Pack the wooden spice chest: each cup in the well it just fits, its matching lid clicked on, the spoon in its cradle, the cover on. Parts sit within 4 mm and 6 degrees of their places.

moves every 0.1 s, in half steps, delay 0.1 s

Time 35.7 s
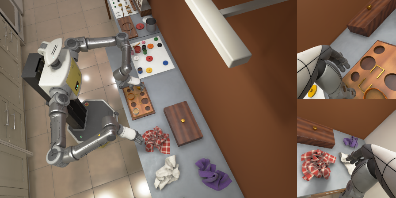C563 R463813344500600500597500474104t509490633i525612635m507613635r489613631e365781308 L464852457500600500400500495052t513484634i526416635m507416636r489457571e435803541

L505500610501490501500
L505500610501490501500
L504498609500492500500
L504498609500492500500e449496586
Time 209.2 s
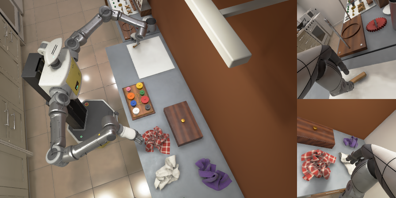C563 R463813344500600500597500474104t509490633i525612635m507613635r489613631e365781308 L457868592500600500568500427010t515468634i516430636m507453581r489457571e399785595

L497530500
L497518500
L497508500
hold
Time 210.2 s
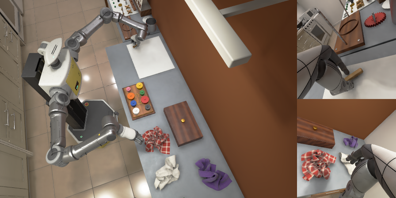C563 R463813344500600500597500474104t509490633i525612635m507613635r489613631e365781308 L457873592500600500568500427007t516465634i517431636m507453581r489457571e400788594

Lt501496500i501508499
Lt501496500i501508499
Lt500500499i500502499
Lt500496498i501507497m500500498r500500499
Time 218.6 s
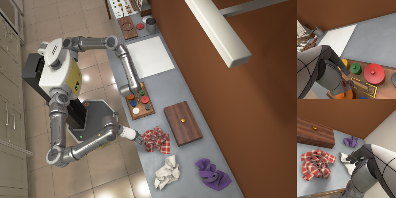C563 R463813344500600500597500474104t509490633i525612635m507613635r489613631e365781308 L465848443500600499462499407006t516466634i517433635m506453580r489456571e431760495

L499498501500592500500
L499498501499590499500
L497498503499586499500
L497498503499576499500
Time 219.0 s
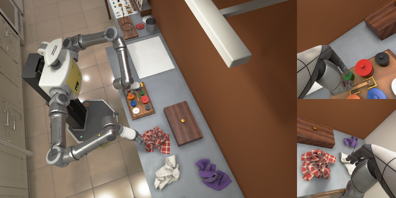C563 R463813344500600500597500474104t509490633i525612635m507613635r489613631e365781308 L465848443499600500407499463006t516466634i517433635m506453580r489456571e431753508

L497498503497562500500e500498557
L497498503497548500500
L497498503497530500500
L500498503497512500500
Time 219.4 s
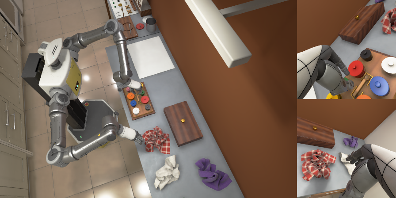C563 R463813344500600500597500474104t509490633i525612635m507613635r489613631e365781308 L465848443500600500401500512006t516466634i517433635m506453580r489456571e430752520

hold
hold
hold
hold
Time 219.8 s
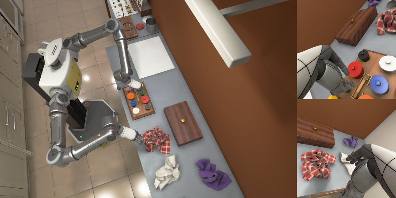C563 R463813344500600500597500474104t509490633i525612635m507613635r489613631e365781308 L465848443500600499401500517006t516466634i517433635m506453580r489456571e430752523

hold
L496500504
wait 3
Lt500501501i500498501m500500501
Lt498510503i500486503m500499511
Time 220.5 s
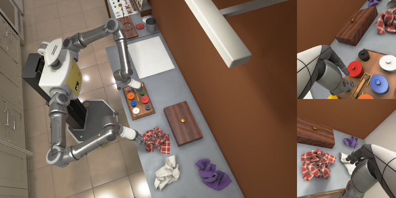C563 R463813344500600500597500474104t509490633i525612635m507613635r489613631e365781308 L465848443500600499401500517006t516466634i517433635m506453580r489456571e430752523

Lt496526503i503471503m499486536
Lt494537499i507464500m498454551
Lt495534496i507470497m500440542
Li506482496m502454519
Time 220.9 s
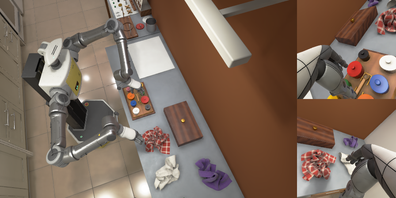C563 R463813344500600500597500474104t509490633i525612635m507613635r489613631e365781308 L465848443500600499401500517064t511495637i521400638m505428626r489456571e430752523

Lm502474502
Lm501489500
Lm500493500
Lt500501500
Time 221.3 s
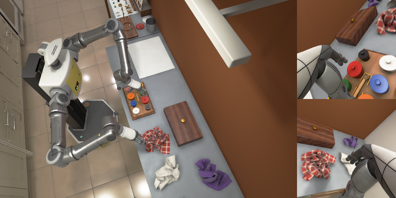C563 R463813344500600500597500474104t509490633i525612635m507613635r489613631e365781308 L465848443500600499401500517103t509509633i525391636m507389635r489456571e430752523

B500498501
B501493502
B503486504
B505478507
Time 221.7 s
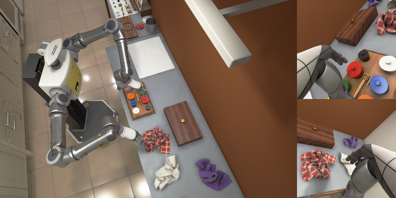C563 R464813343500600500597500474104t509490633i525612635m507613635r489613631e366781307 L465848442500600498401500516104t509510633i525391636m507387635r489456571e430752522

B506470510
B507463512
B508458513
B510453515
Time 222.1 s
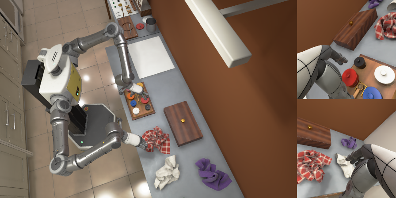C563 R471813333500600500597500477104t509490633i525612635m507613635r489613631e373781295 L469848432500600499401500513104t509510633i525391636m507387635r489456571e431752512

B511448517
B511444518
B512442519
B512439519
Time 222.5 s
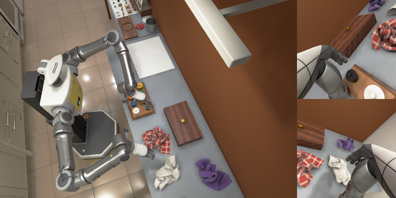C563 R482813318500600500598500483104t509490633i525612635m507613635r489613631e385781276 L475848417500600499400500508104t509510633i525391636m507387635r489456571e433752495

B512438519
B513439520
B513440519
B512442519
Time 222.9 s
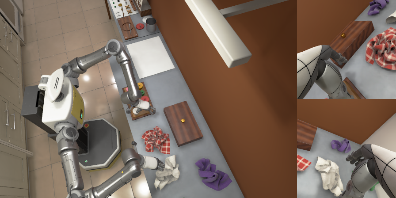C563 R496813301500600500599500489104t509490633i525612635m507613635r489613631e402781254 L483848399500600499400500502104t509510633i525391636m507387635r489456571e436752476

B511445518
B510448516
B509453515
B509459513
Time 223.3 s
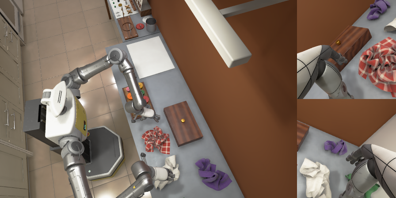C563 R509813287500600500600500494104t509490633i525612635m507613635r489613631e419781234 L491848384500600499400500497104t509510633i525391636m507387635r489456571e440752458

B507465511
B505472509
B504480507
L494496503 B503487504
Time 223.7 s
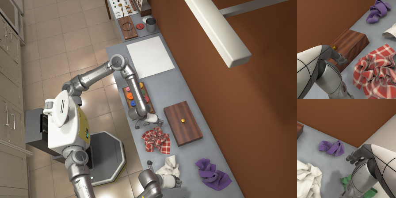C563 R517813279500600500600500497104t509490633i525612635m507613635r489613631e430781222 L496848376500600499400500494104t509510633i525391636m507387635r489456571e443752446

B501494502
hold
hold
hold
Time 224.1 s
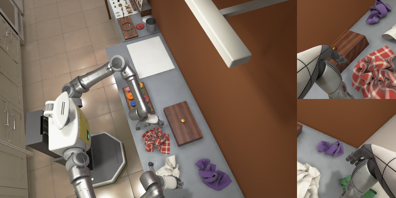C563 R519813278500600500600500498104t509490633i525612635m507613635r489613631e432781219 L497848375500600499400500493104t509510633i525391636m507387635r489456571e444752444

hold
L504480501t500497501i501498499m500501500
L516462506t501493501i501501500m500505500
L546468515t502490501i501504499m500508500
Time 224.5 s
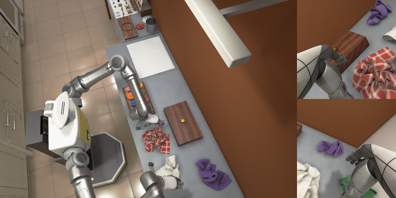C563 R519813278500600500600500498104t509490633i525612635m507613635r489613631e432781219 L498845375500600499400500493103t509509633i525392636m507388635r489456571e444751444

L578486522t502489500i500506499m500511500
L593496525500500500500t502491499m500511500
L599500525t501491500i500506499m500511500
L597500524t502491500i500507500m500511500
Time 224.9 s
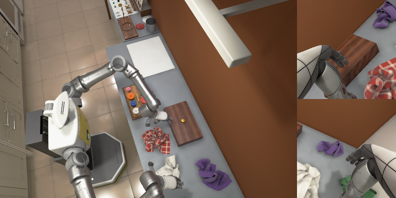C563 R519813278500600500600500498104t509490633i525612635m507613635r489613631e432781219 L515842379499600499400499493080t511496634i525400636m507400635r489456571e445755445

L595498527t502490500i500510500m500511500
L595498527500500497500t502489500i500510500m500511500
L595500527t502490500i500511500m500511500
L589508524501498499500t501491500i500511500m500505500
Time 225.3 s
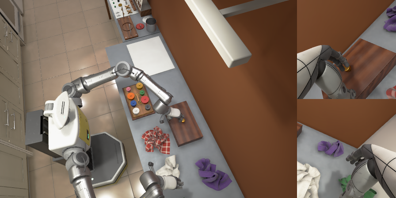C563 R519813278500600500600500498104t509490633i525612635m507613635r489613631e432781219 L537842384499600499400499493055t513484634i525411636m507414635r489456571e450766442

L579514520t500498500i500505500m500505500
L550526513t500498500i500505500m500504500
L522532509500500494500t500501500i500502500m500501500
L504522504t500495499i500504499m500502499r500500499
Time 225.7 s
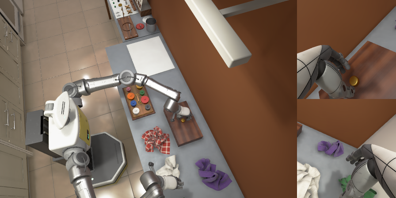C563 R519813278500600500600500498104t509490633i525612635m507613635r489613631e432781219 L551847388498600500400498492043t514479634i525419636m507421635r489456571e454778434

Lt500499500i500502500m500501500r500500501
L496498502t500498500i500502500m500502500r500500501
Lt500495500i500503500m500503500r500500498
L496500502t500501500i500501500m501500500r499500500
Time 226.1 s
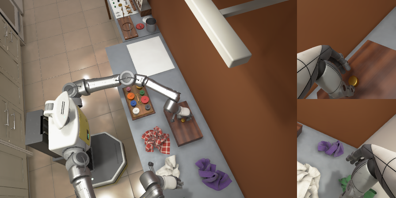C563 R519813278500600500600500498104t509490633i525612635m507613635r489613631e432781219 L552849388500600500400500492038t514477634i525422635m507422635r489457571e454780433

L496514502t500501500i500499500m500499500r500500501
L497528503r500500502
L497536503
L496536502
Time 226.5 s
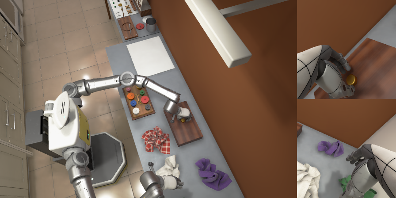C563 R519813278500600500600500498104t509490633i525612635m507613635r489613631e432781219 L552853389500600500400500492039t514477634i525422635m507422635r489457572e455782433

L496528502
L496518502
L496508502
hold
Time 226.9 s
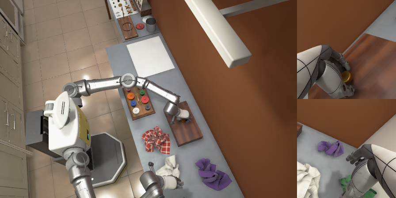C563 R519813278500600500600500498104t509490633i525612635m507613635r489613631e432781219 L552859389500600500400500492039t514477634i525422635m507422635r489456572e455785433

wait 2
Lt500497500i500503500m500503500
Lt501496500i500505500m500505500
hold
Lt501496500i500505500m500505500
Li500506500m500505500
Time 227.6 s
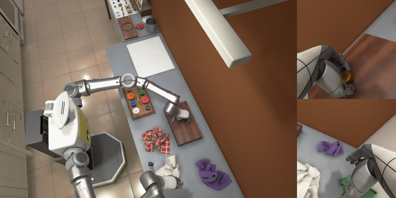C563 R519813278500600500600500498104t509490633i525612635m507613635r489613631e432781219 L552859389500600500400500492032t515474634i526425636m507426635r489456572e455786433

Lt500497501m500505500
Lt500497500i500506499m500505500
Lt500502500i500507500m501500500
hold
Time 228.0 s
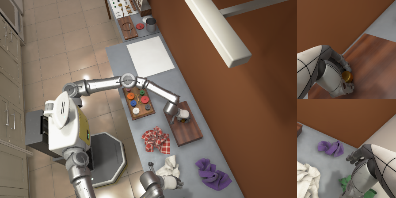C563 R519813278500600500600500498104t509490633i525612635m507613635r489613631e432781219 L552859389500600500400500492025t515471634i526430636m507430636r489456572e455785433

Lt501489498i499504499m500505498r500500498
Lt502478494i498508496m499511496r500500497
Lt503470490i498513494m499515494r500500497
L496488502t503472490i498513495r500500497
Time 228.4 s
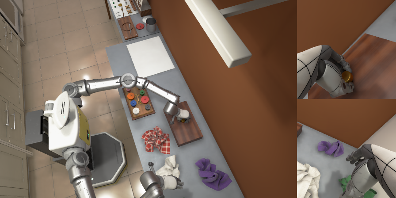C563 R519813278500600500600500498104t509490633i525612635m507613635r489613631e432781219 L552859389500600500400500492022t515470634i526432635m507431635r489456570e455786433

L497464503t502474491r500500497
L497430503t502474491r500500497
L494402500t502474491m499514494r500500497
L479396508t502474491r500499497
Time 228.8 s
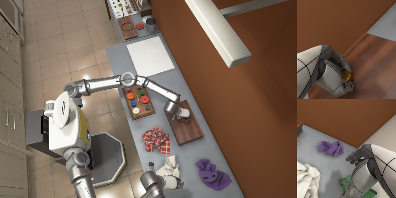C563 R519813278500600500600500498104t509490633i525612635m507613635r489613631e432781219 L552853389500600500400500492020t515468634i526433635m507432635r489456566e455782434

L457412526t502474491r500499497
L434440543t502474491r500499497
L418468555t502474491r500499497e463446580
L409486558t502474491e458454578
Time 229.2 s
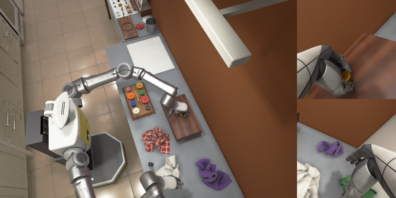C563 R519813278500600500600500498104t509490633i525612635m507613635r489613631e432781219 L544835393501600500400501492020t515468634i526433635m507432635r489455563e449767444

L407494558t502474491r500499499e454460574
L406496555t501474491r500499499
L405494557t501474491
L407496558t501474491
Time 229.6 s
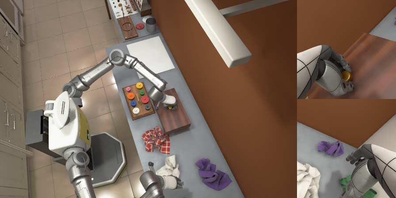C563 R519813278500600500600500498104t509490633i525612635m507613635r489613631e432781219 L525834405501600500400501492020t515468634i526433635m507432635r489454561e438757462

L408496560t501474491
L407496558t501474491
L407498558t501474490
L407498558t501474490
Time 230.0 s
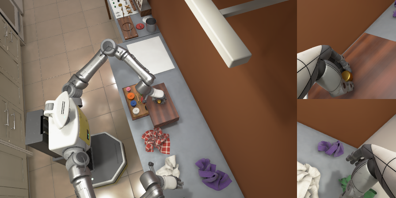C563 R519813278500600500600500498104t509490633i525612635m507613635r489613631e432781219 L505834418501600500400501492020t515468634i526433635m507432635r489454560e424752477

L407496558t501474490e428490556
L407496558t501474491e423492552
L408498557t501474491e419498551
L408500557t500474491i498512496e413504548
